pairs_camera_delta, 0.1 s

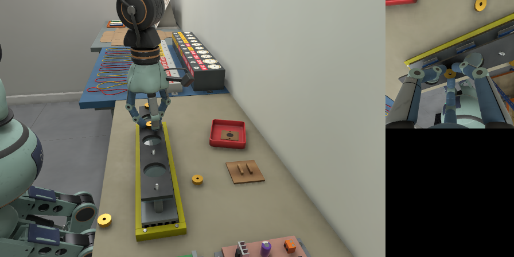R -99 -14 620, -1 86 52, -67 38 -64, 18, tips 0 -16 145, 16 4 146, -14 12 146. Base. Camera 414, 1 -85 -52

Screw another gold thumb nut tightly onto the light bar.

position x=-1 y=-1 z=+0 rotation rx=+0.0 ry=+0.4 rz=+0.2 grip=+3 thumb thumb_x=+0 thumb_y=-3 thumb_z=+0 index index_x=+2 index_y=+2 index_z=+0 middle middle_x=-3 middle_y=+1 middle_z=+0 | base forward=+0 left=+0 turn_left=+0.0
